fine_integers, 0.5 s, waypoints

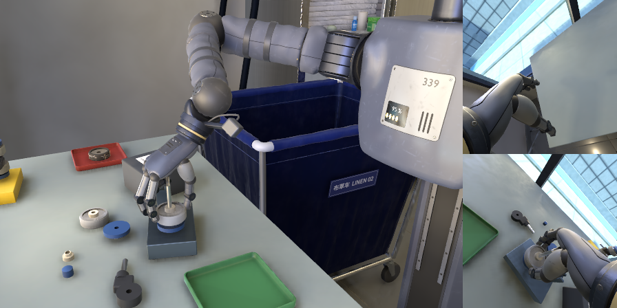R 524 -191 78, 0 0 -100, 100 1 0, 52, tips 15 13 124, 24 80 126, 6 80 125, -10 43 56, -22 42 51. L 466 362 229, 0 0 -100, -100 0 0, 96, tips 15 12 123, 21 -106 124, 4 -106 125, -13 -107 122, -28 -104 102. Base. Camera 764 430 465, -48 -79 -39, -85 52 -1
52406,-19090,7843,22055,22363,-56,5239,1529,1305,12435,2361,8048,12573,592,8039,12542,-1046,4340,5566,-2205,4160,5099,46620,36235,22923,22220,-22206,-9,9600,1504,1198,12309,2111,-10566,12424,402,-10620,12530,-1256,-10690,12154,-2816,-10437,10222,0,0,0

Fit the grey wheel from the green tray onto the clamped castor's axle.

52669,-19335,7776,22053,22373,-49,3751,1638,2793,12313,2263,7191,12442,586,7328,12423,-1069,4374,5542,-2163,4156,5098,46617,36254,22905,22219,-22207,-5,9600,1503,1198,12309,2111,-10566,12424,402,-10620,12530,-1256,-10690,12154,-2816,-10437,10222,4,0,4
